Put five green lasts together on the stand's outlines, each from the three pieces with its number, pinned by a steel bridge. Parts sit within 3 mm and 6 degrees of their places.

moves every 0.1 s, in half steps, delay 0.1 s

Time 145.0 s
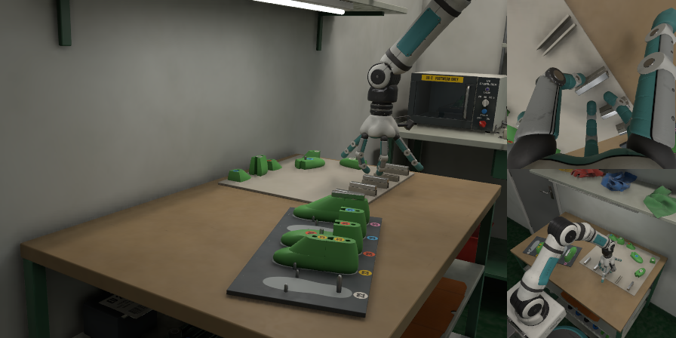C513 R588580603501600500445501416043t500471647i609465633m518524647r483524647l387463629e643445557

R502510500t500505500m497495500r503495500
R502518500t500505500m496495500r503495500
R502522500t500505500m496495500r503495500
R502518500t500505500m496495500r504495500
R502512500t500505500m496495500r504495500
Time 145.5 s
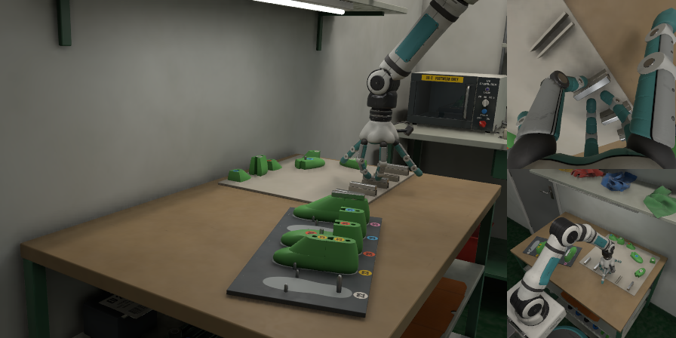C513 R588585603501600500445501416029t500477647i609465633m513518647r486518647l387463629e642447558

R502506500t500505500m496495499r504495499
Rt500505500m496495499r504495499
Rt500505500m497495500r504495500
Rt500505500m497496500r503496500
Rt500501500m499499500r500499500
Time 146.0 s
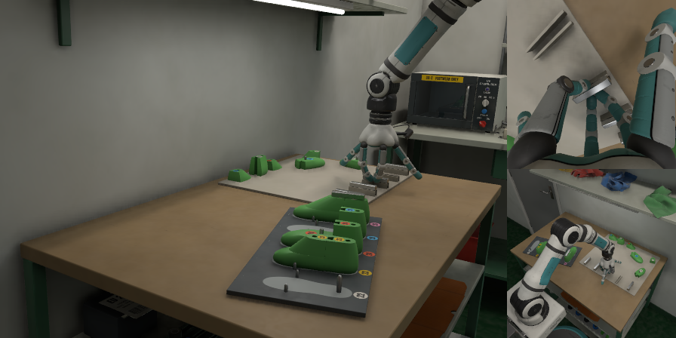C513 R588586603501600500445501416014t500484647i609465633m508512647r492512647l387463629e641448559

Rt500505497i503499497m498496497r502496497l502500502
Rt500509494i500499500m496493495r504493495l506502505
Rt500511493i497501503m495491494r506491494
Ri495502504m495492495r505492495l506502505
Rt500511494i494502505l506502505
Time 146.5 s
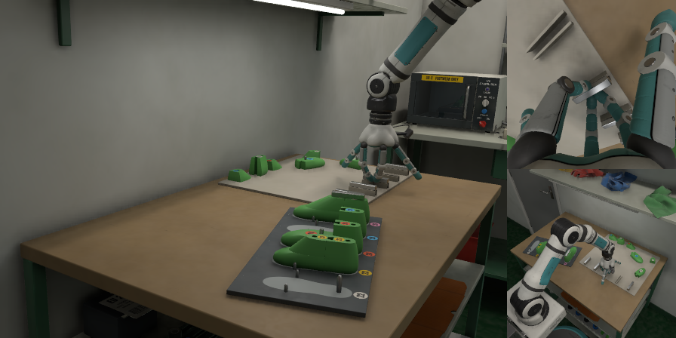C513 R588586603501600500445501416011t500485646i607465634m507511646r493511646l392465634e641448559

R502494500i494502504l506502505
R502480500i495502504l506502504
R502462498l506502504
R499438490500504500500i496501503r505491495l507502504
R491420475500512500500i499500500l507502504
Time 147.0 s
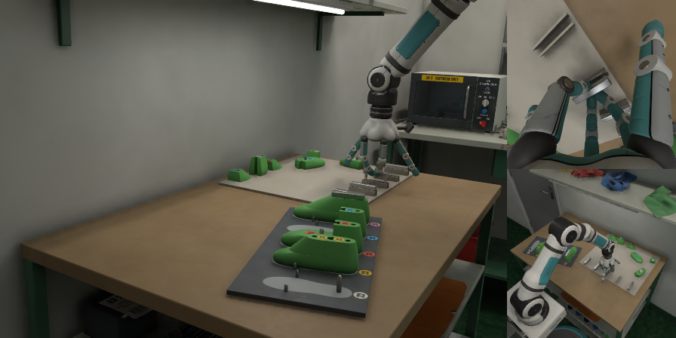C513 R588581602501600500445501417011t500486646i600468640m507511646r493511646l401468640e642446558

R481426444498528500500l507502504
R470446417498544500500m496492495l506502503
R465468407500554500500
R465484405500558500500
R465492405498558500500
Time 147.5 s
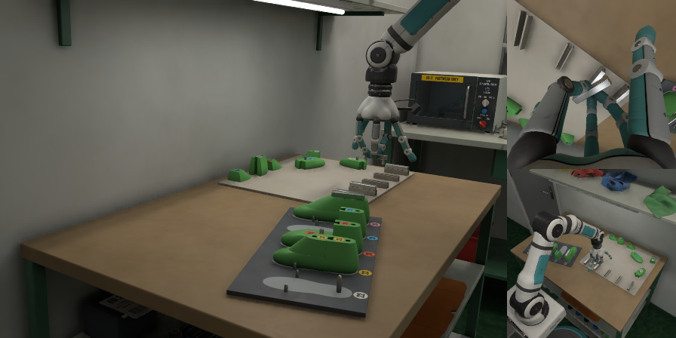C513 R580566583500600501418501442011t500485646i595469643m507511646r493511646l410471645e646436545

R467494405498560500500
R466496403500560500500
R466496403500560500500
R465496405498560500500
R465496407498560500500
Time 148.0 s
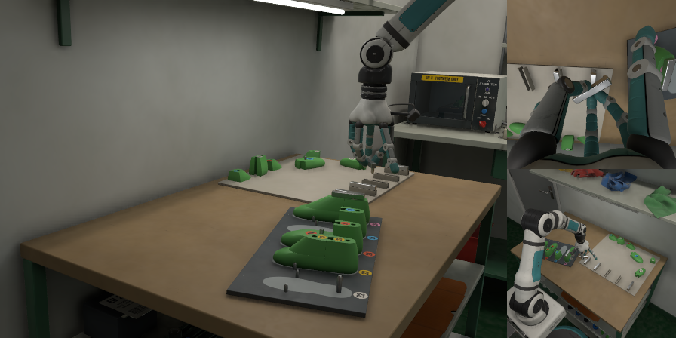C513 R570565556501600501400501496011t500485646i595469643m507511646r493511646l410471645e643435533

R467498405498560502500r504491494l501500501
R467496405498560502500
R467496405498560500500
R465496405498558500500
R465496405498558500500
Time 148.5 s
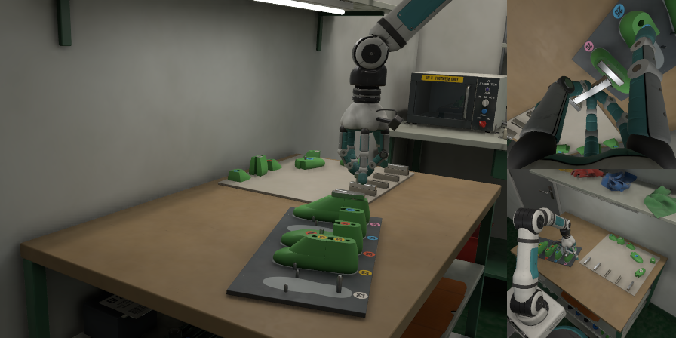C513 R560565529501600500414501551011t500485646i595469643m507510646r493510646l411471645e638436523

R467496405498560500500
R467496405500560502500
R467496405500560502500m497492495r503491495l500500499
R467496405498560500500
R465496405498560500500
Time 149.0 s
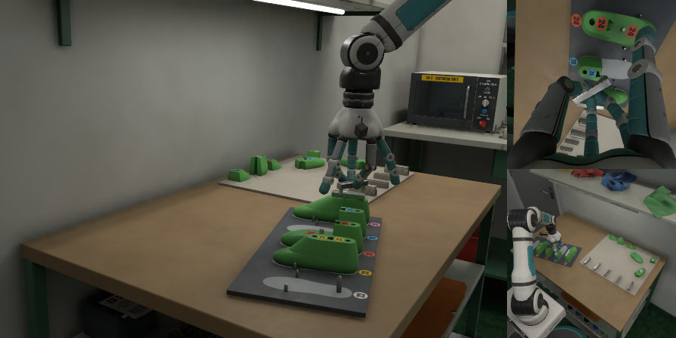C513 R550565503500600500456500590011t500485646i595469643m507510646r493510646l411471645e633441512

R467496405498560502500
R467498405498560502500
R467500405498558502500
R467504407500552500500
R470510419500538500500
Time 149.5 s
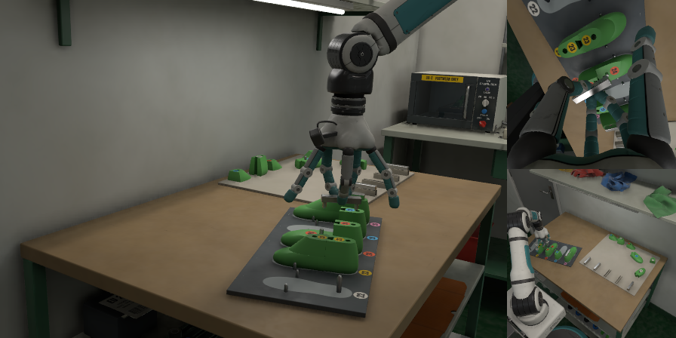C513 R540565476500600499510501599011t500485646i595469643m507510646r493510646l411471645e627449500

R476518432498524502500
R485520457498514502500
R495518478m498492496
R499510494
R502502498
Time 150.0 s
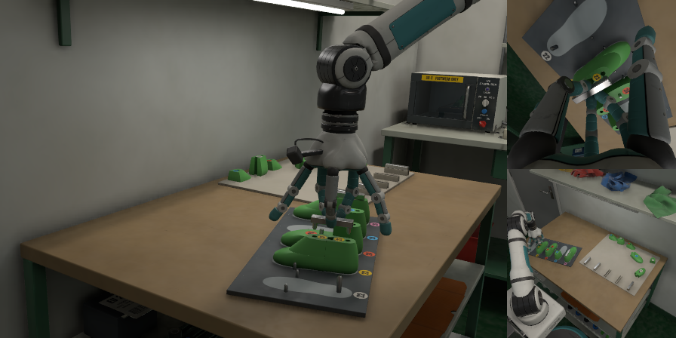C513 R535571462500600499527501596011t500485646i595469643m507510646r493510646l411471645e621459492

hold
hold
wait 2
R504496502
R504494504
hold
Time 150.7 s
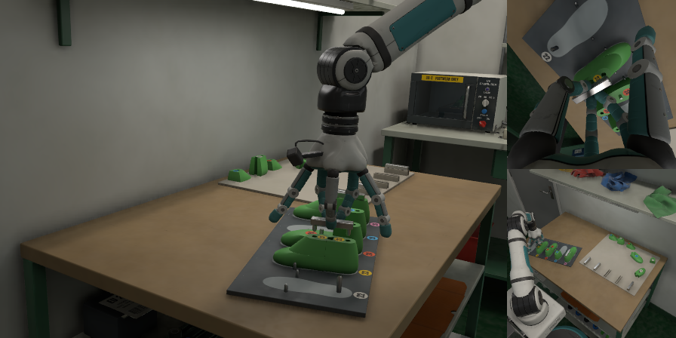C513 R535571462499600499527501596011t500485646i595469643m507510646r493510646l411471645e621459492

hold
hold
R502498500
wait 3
R504500500
R504504500
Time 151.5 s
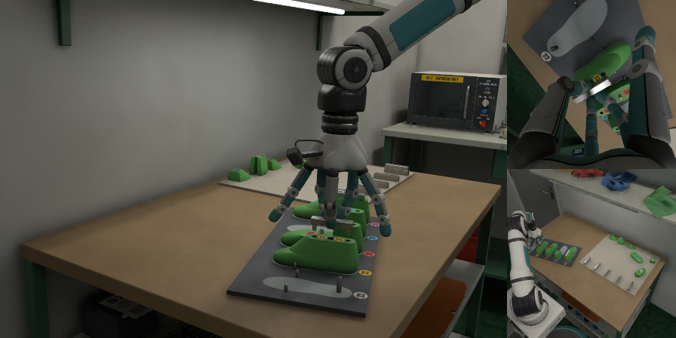C513 R535571462499600499527501596011t500485646i595469643m507510646r493510646l411471645e621459492

R502508500
R502508500
R502508500
R504508502
R504504502
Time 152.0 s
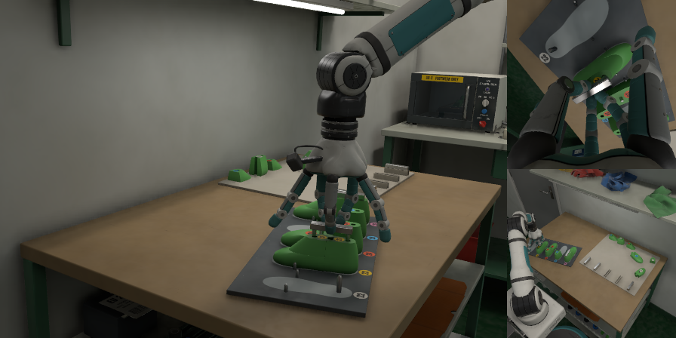C513 R535573462499600499527501596011t500485646i595469643m507510646r493510646l411471645e620461492

hold
R502498500
hold
hold
Rm499492497r502491496
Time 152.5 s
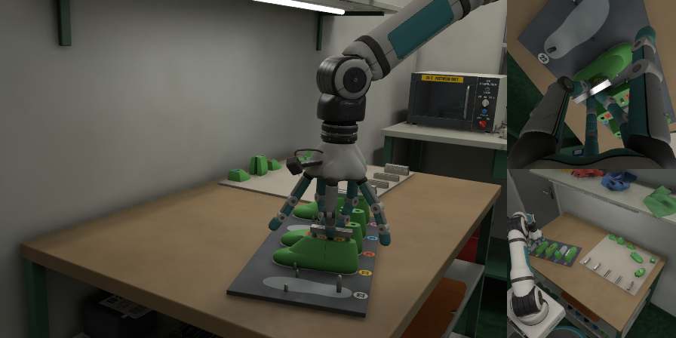C513 R535574462499600499527501596011t500485646i595469643m507510646r493510646l411471645e620461491

hold
R504502502
R504508502
R502508500
R502502500
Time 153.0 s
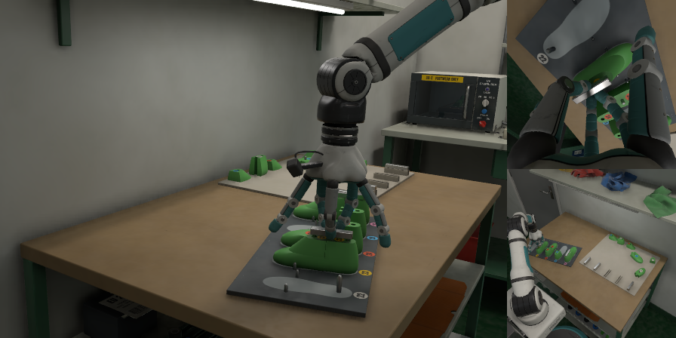C513 R535576462499600499527501596011t500485646i595469643m508510646r493510646l411471645e620462491

hold
hold
R504496500502500500500t500506497i502499499m499496498r501495498
Rt500501500i501500500m499500500r500500501
R502494500t500499500m500501500r500501500
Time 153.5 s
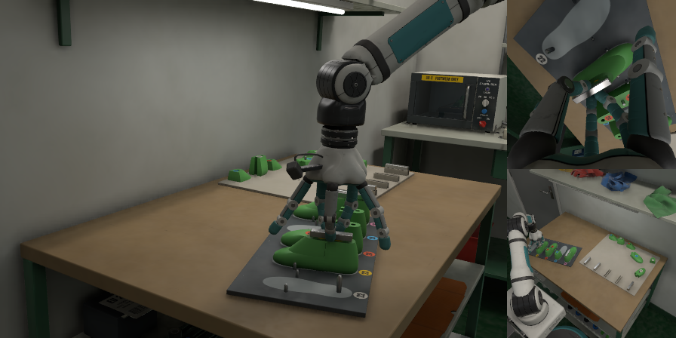C513 R535576462499600500527500596011t500485647i595469643m508510646r492510647l411471645e620462491

R502496502m501501500r499501500
Rt500499499
Ri502499499m502501499r499501499l498500499
Rt500495500i505498496m504504500r496505500l494498497
Rt500495500i510497493m504505500l486496492
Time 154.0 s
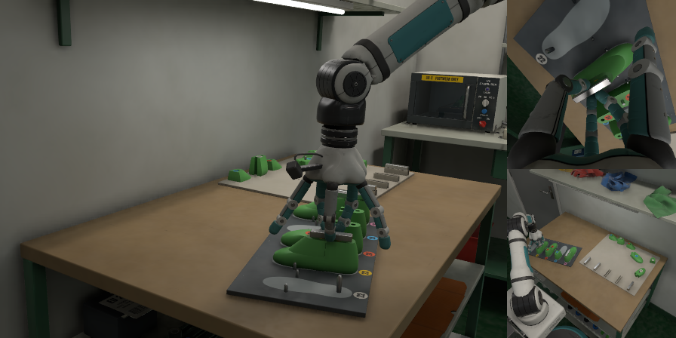C513 R535576462499600500527500596016t500482647i595469644m509512646r492512646l410471644e620462491

Ri514496490l486496492
R502496500t500499500i513496490r498502500l488496492
R502482500l491497493
R504464502i505498495r499501500l492497494
R504452502i503499497m500501500l494498495
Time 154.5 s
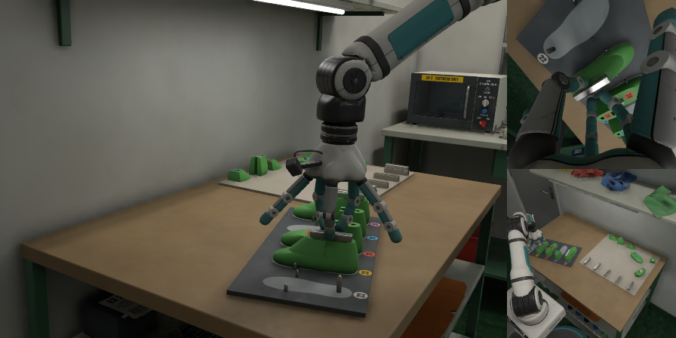C513 R535574462499600500527500596026t500478647i610464632m512517646r488517647l393465633e620462491

R504452502
R502468500
R502488500l499500499
hold
hold
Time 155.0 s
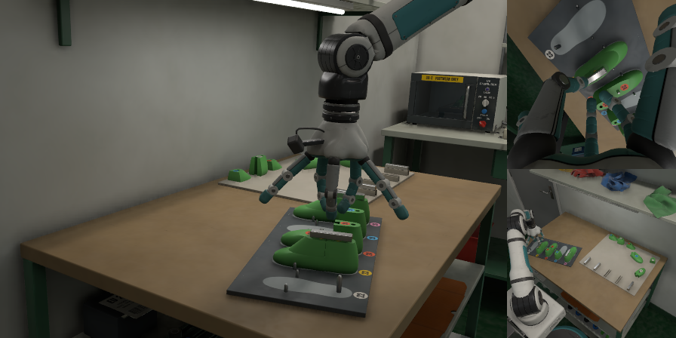C513 R535566462499600500527500596027t500478647i612464630m512517646r487517647l388464629e622457492

hold
Rt500506500i493503506m500500502r500500501l506502506
Rt500520498i469512521m500500504r500502504l528511520
Rt500536491i443521526m505507508r499505507l557523527
Rt500538485i425528519m500501506r502502506l575531520
Rt500525487i444521508m501502504r501502504l556523509
Rm496496500r503498501l533513500
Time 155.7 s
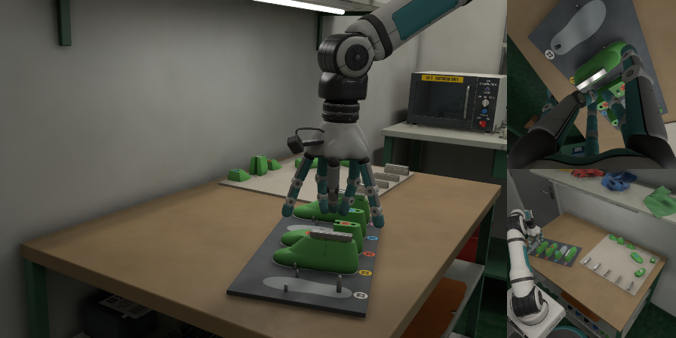C513 R535566462499600500527500596027t500511640i562483656m516523654r486522654l436484656e622457492

Rt500506496m499499500r501499500
Rt500501500i490503497m499498498r501498498l511503497
Rt500493506i485503487m497496490r501496489l515502487
Rt500487509i492499470m499498471r500496472l509498470
Rt500478513i502496458m503504459r497501459l499494458
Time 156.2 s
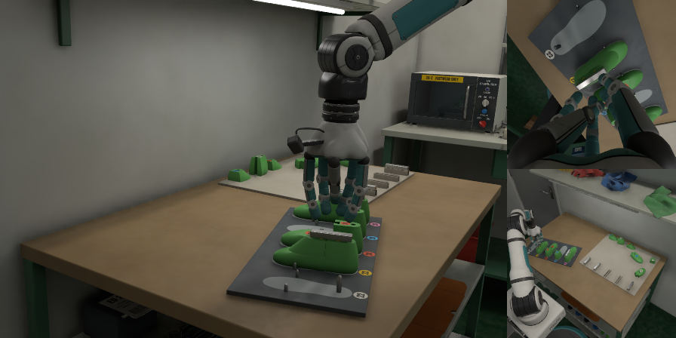C513 R535566462499600500527500596026t500521634i523496652m512517652r490518652l476498652e622457492

Rt500480512i509495466m505507465r496506468l491493467
Rt500485509
Rt500495503l496498495
Ri502499498m501502498r498503497l498499498
Rt500497500m497496502r499502497
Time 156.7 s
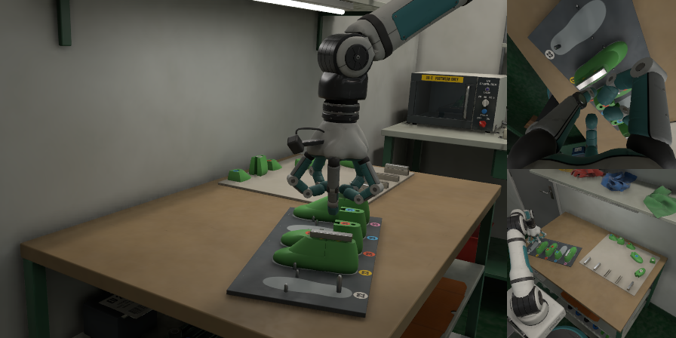C513 R535566462499600500527500596019t500502646i525492609m515521609r485520612l475492610e622457492

Rt500485505m496494502r499501497
Rt500485505m496494502
Rt500485504m497497504
Rt500484503m499499505
Rt500484502m500500505
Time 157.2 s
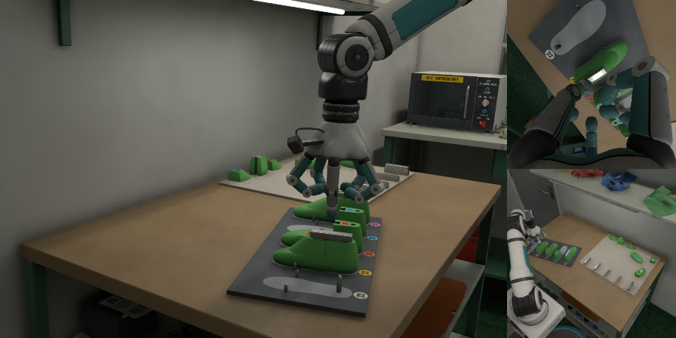C513 R535566462499600500527500596026t500484652i526492608m511516613r484522608l474491609e622458492

Rt500484501m501501505
Rt500484500m501501506
Rt500484500m501501505
Rt500485499m501502505
Rt500486498m501502505
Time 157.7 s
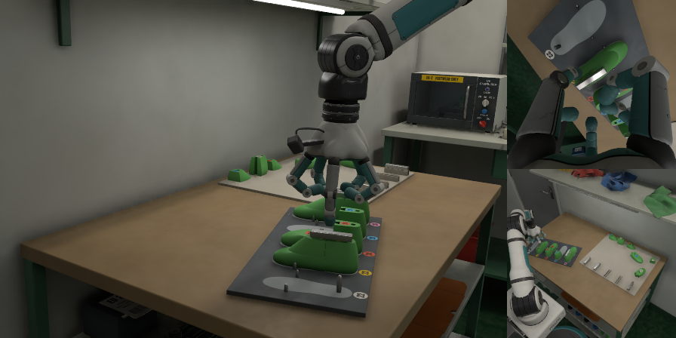C513 R535566462499600500527500596042t500460653i526492608m512517621r484522608l474491609e622458492

Rt500492498m501502505
Rt500499498m502502505
Rt500504498m502502505
R503488508t500505497m502502505
R500476520500502502500t500506497m502503505
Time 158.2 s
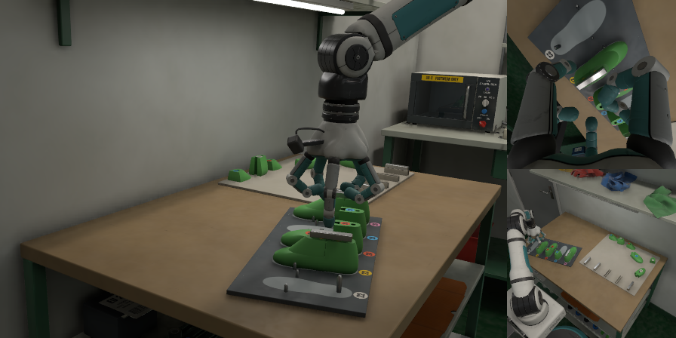C513 R535566462499600500527500596051t500450650i526492608m515520629r484522608l474491609e622457492

R495472547t500506497m502503505
R493476577502504504500t500506497m502503505
R490484602503508506500m502503505
R487490614505510507500m502503504
R488498620507512509500m503504504
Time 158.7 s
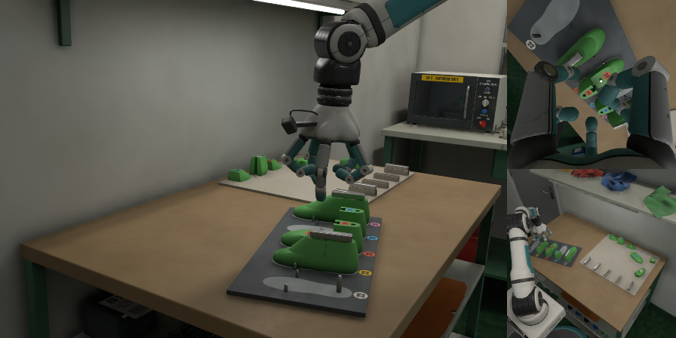C513 R533561478497600501530500595049t500459646i526492608m518524637r484522608l474491609e624452499

R488502620507514509500t500499500m503504504
R488502618505514511500m503504504
R488502618505512511500m503504504
R488502618505512509500m503504504
R486502618505512511500m503504503
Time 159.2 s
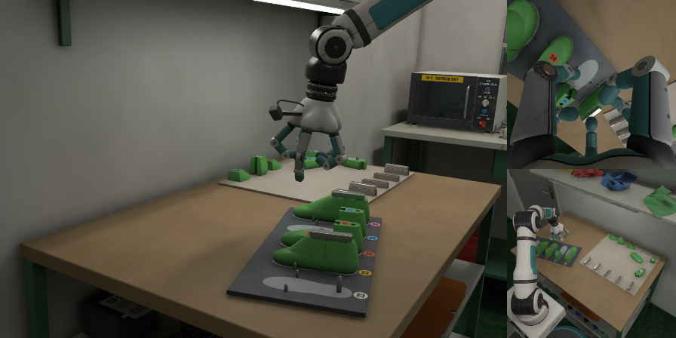C513 R528561512488599507542499591054t500459645i526492608m522530643r484522608l474491609e625449512

R488502620505512511500m502503502
R488502618505512511500
R488502618505512511500
R488502618505512511500
R486502618505512511500
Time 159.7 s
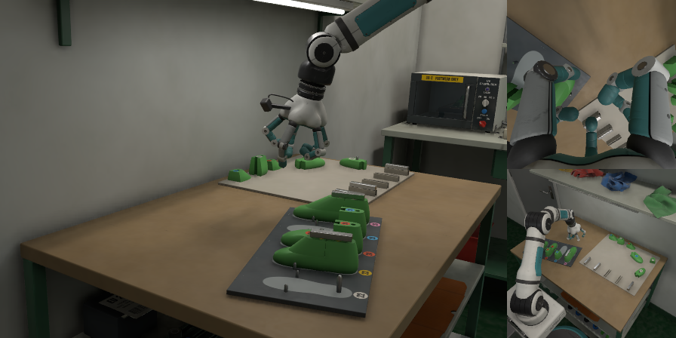C513 R523563545479597513552500585058t500459645i526492608m525534646r484522608l474491609e624451525

R488504618505512511500
R488502620504514514500
R488502620504514514500
R488502618503512512500
R488502618503510512500
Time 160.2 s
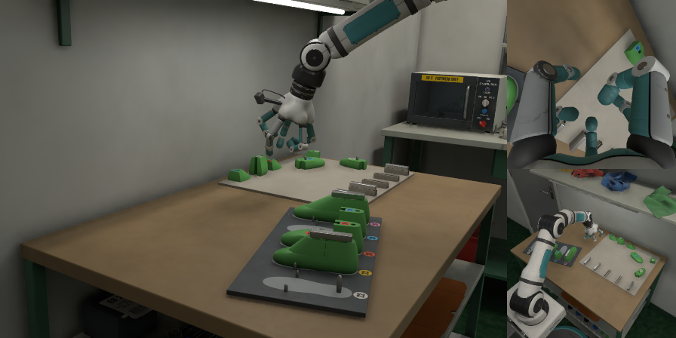C513 R518564578471594519562504578058t500459645i526492608m525534646r484522608l474491609e622457539

R486502618504512514500
R488504618504512514500
R487510616504510514500
R489518612501510512500
R491528594501508510500
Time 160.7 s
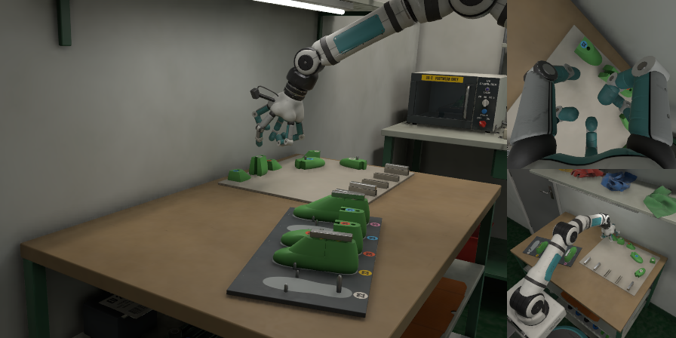C513 R513566611462589525570510571058t500459645i526492608m525534646r484522608l474491609e621470553

R492538571
R497536543502502504500
R500530518
R500514504
hold
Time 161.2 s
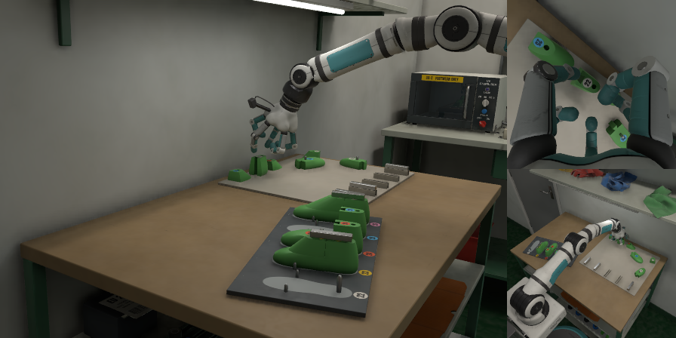C513 R510575628460587527572512568058t500459645i526492608m525534646r484522608l474491609e619488561

R504498500
hold
hold
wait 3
R502504500t500503499
R502510500
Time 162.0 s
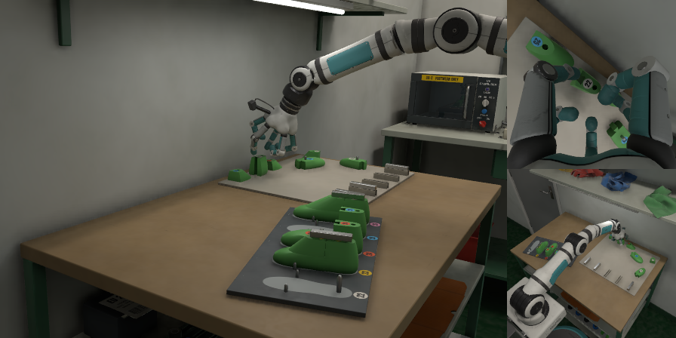C513 R510576629459587527572512568058t500459645i526492608m525534646r484522608l474491609e619488561

R502520500500502500500
R502526500t500501499
R502530500502502500500
R502528500
R504522500
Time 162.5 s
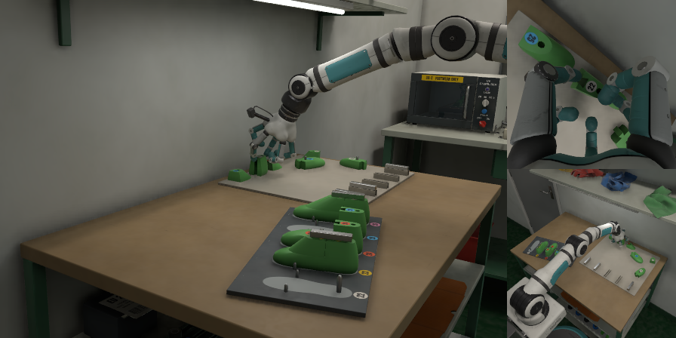C513 R510582629460587528573512567056t500462644i526492608m525534646r484522608l474491609e618493561

R504512500
R504506500500502500500
hold
hold
hold
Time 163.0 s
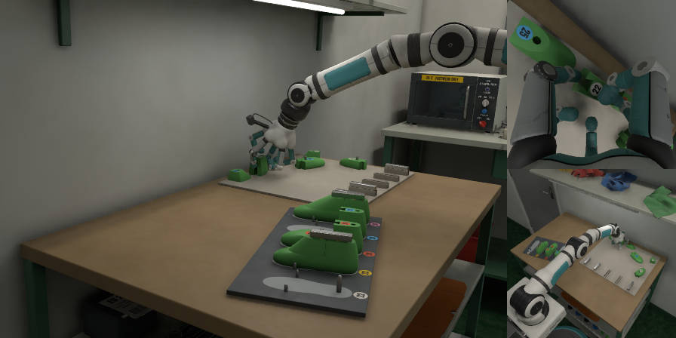C513 R510586628461587529574511567056t500462644i526492608m525534646r484522608l474491609e617496561

Rt500505500m498498501
hold
Rt500505500
Rt500506500m499498501
Rt500507499m499498501
Rt500508498m499498501
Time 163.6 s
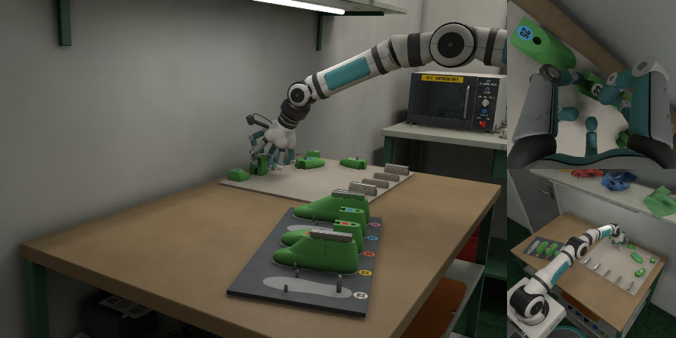C513 R510586628461587529574511567049t500469644i526492608m523532648r484522608l474491609e617496561

Rt500507497m498498501
Rt500502498
Rt500496500
Rt500496500m499497501
Rt500496500
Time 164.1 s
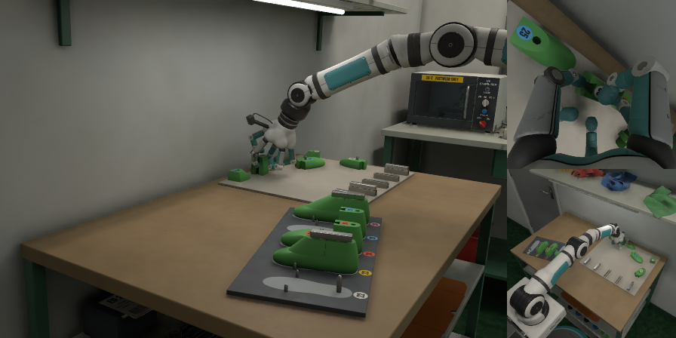C513 R510586628461587529574511567047t500471642i526492608m523532649r484522608l474491609e617496561

Rt500496500
Rt500500499m499498500
Rt500503499m499498500
Rt500505498
R502498498m499498500
Rt500504498
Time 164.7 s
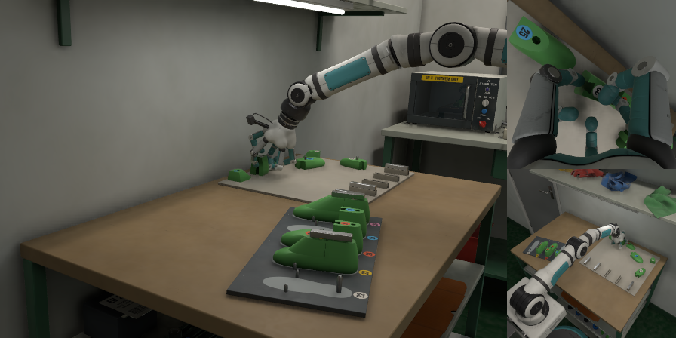C513 R510586629461587529574511567047t500471641i526492608m523531650r484522608l474491609e617496561

Rt500505498
Rt500505498
R504498500t500502499
R504496500t500499499
R504492502t500496500
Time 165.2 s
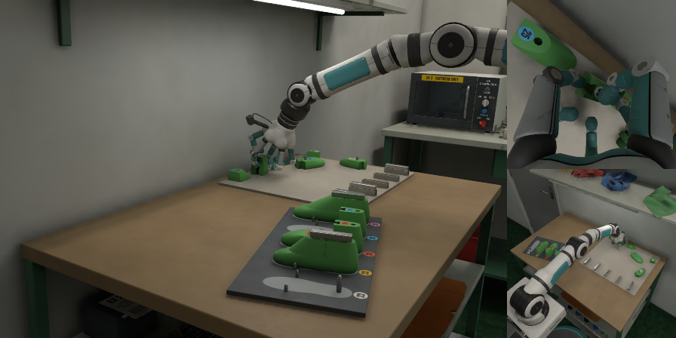C513 R510586628461587529574511567046t500473640i526492608m523532651r484522608l474491609e617496561

R506488499
R508486497t500503498
R509486495t500505498
R513490492t500506498
R521492489t500507497m499498500
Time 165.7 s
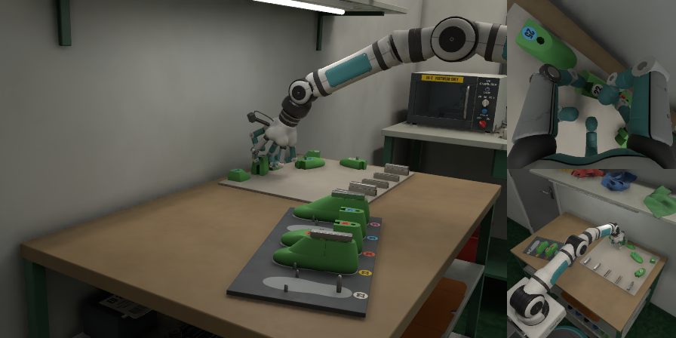C513 R511584628461587529574511567046t500472639i526492608m522530651r484522608l474491609e618492561

R530496484
R540498477t500503498
R547498472t500500499
R553498468t500497500
R556498465t500496500
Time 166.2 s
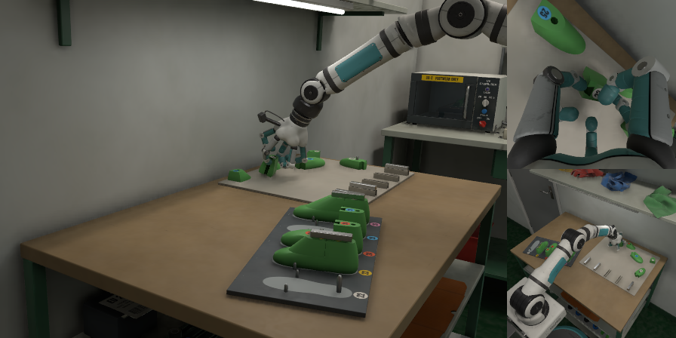C513 R519583622460587529574511567044t500476638i526492608m524532651r484522608l474491609e621478559

R556498465
R556498465t500503499
R557500467
R553500468t500502501m500499500
R547500472t500499503
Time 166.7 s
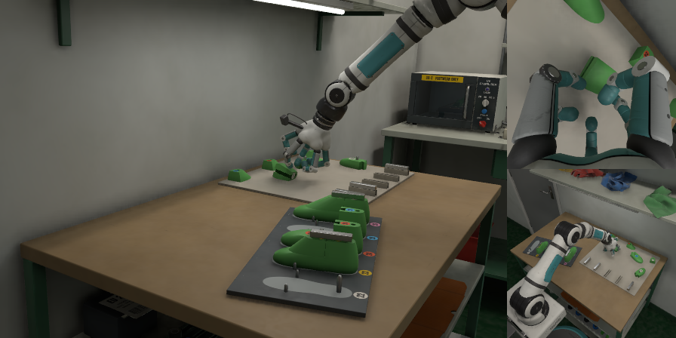C513 R534584613460587529574512567043t500475637i526492608m521529651r484522608l474491609e626462555

R541500475t500498502
R532500482t500500499
R523500487t500499499
R513500492t500500499
R508500497t500501499
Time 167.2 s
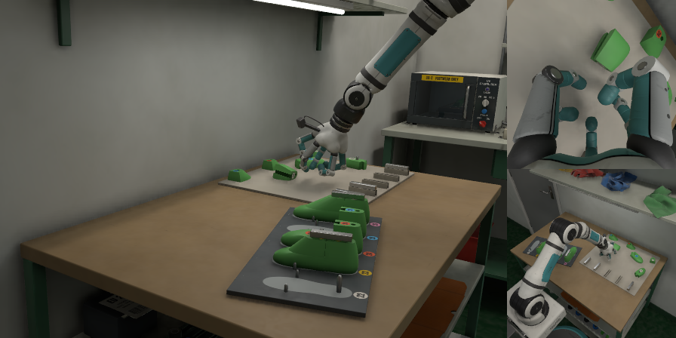C513 R544584607460587529574511567043t500474638i526492608m522528651r484522608l474491609e630456553

hold
Rt500501500
Rt500499501
Rt500499502
Rt500494502m501503499
Rt500494503
hold
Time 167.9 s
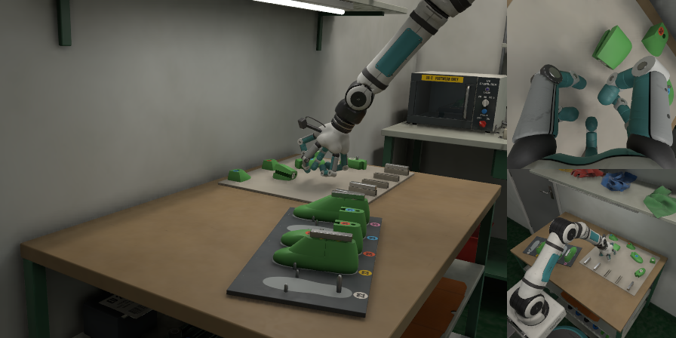C513 R545584607461587529574511567044t500473639i526492608m522528651r484522608l474491609e630455553

Rt500497502m501502499
Rt500497502m501502499
Rt500498502m502502499
hold
Rm502502499
Rm501502499
Rm501502499
Rm501502499
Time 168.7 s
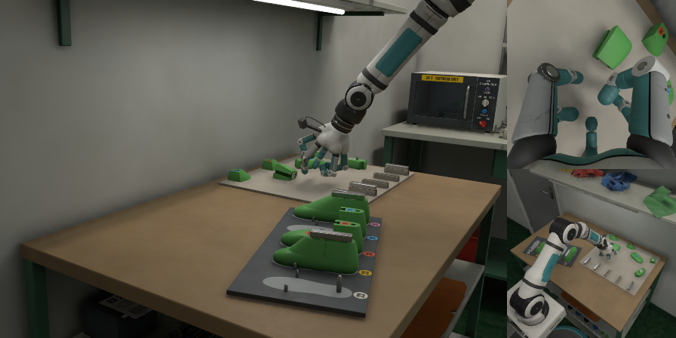C513 R545584607461587529574511567052t500466644i526492608m525534648r484522608l474491609e630455553

Rm501502499
Rm502502499
R502494500m502503499
R502482500m502503500
R502468500502496500500m502503500
R500456502508484497500
R498456504513468494500m501502500
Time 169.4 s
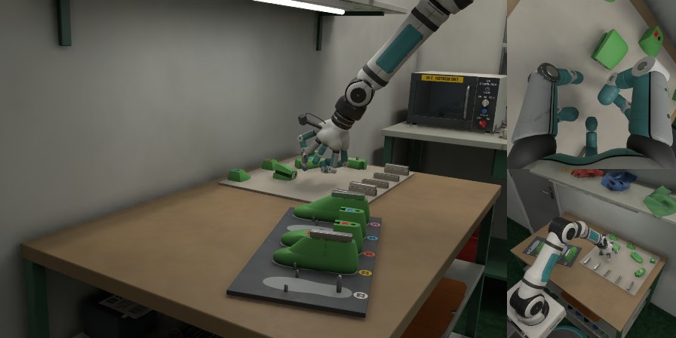C513 R544581607460587529573511568056t500466644i526492608m528538647r484522608l474491609e631453552

R497466506517456492500
R495480509521448489500
R493486509525444489500
R491490509527444489500
R491490511527444489500
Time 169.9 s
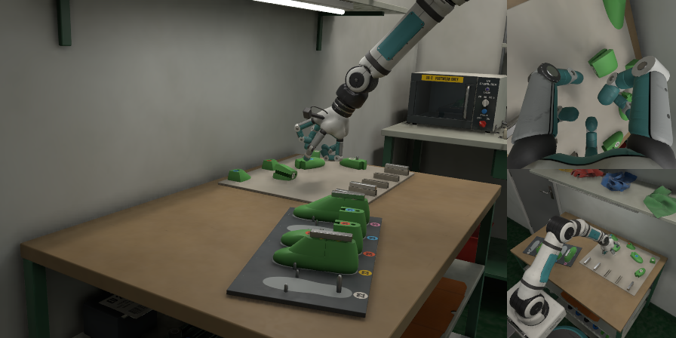C513 R542573608456586527539492592057t500466644i526492608m528540647r484522608l474491609e634450552

R491490511527444491500
R489492511529446491500
R489494511529446491500
R489494511529444491500
R489496513531446490500
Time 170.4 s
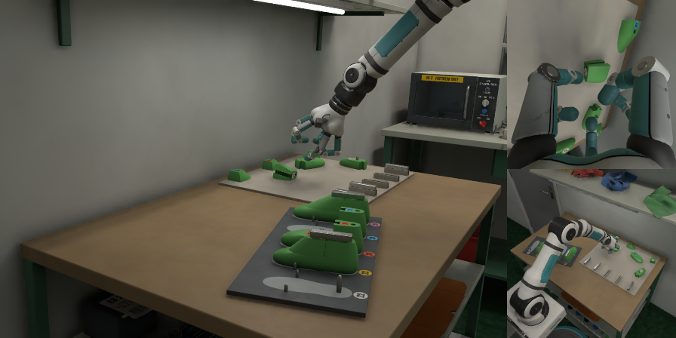C513 R539571611450583524486465593057t500466644i526492608m528540647r484522608l474491609e634451554

R489496511531446492500
R489496511531444492500
R489496513533444492500
R489498513535444492500
R487498512537444492500
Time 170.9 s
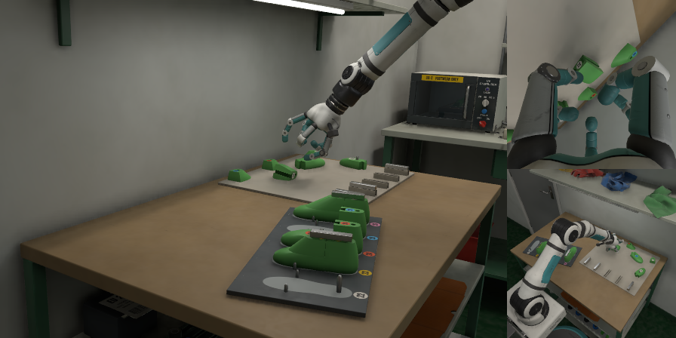C513 R535571614445581521441444559057t500466644i526492608m528540647r484522608l474491609e634454557

R487498512539442493500
R487500512539442493500
R487500514539444493500
R487502514541446493500
R489504513542446495500
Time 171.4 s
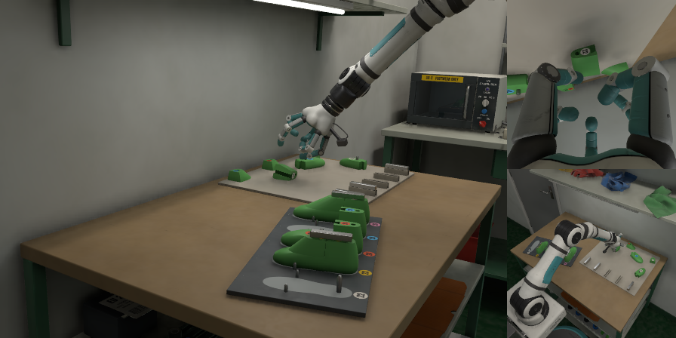C513 R530571618439577519421439491057t500466644i526492608m528540647r484522608l474491609e632458560

R491508511540448495500
R493508509536454496500
R495508505530464497500
R498512502522474497500
R500512502514484498500
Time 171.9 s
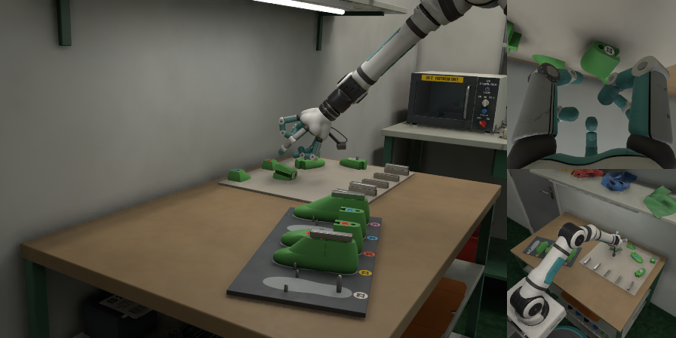C513 R527573620435574517432452444057t500466644i526492608m528540647r484522608l474491609e631462562

R502508502506492499500
hold
hold
hold
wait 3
R502502500
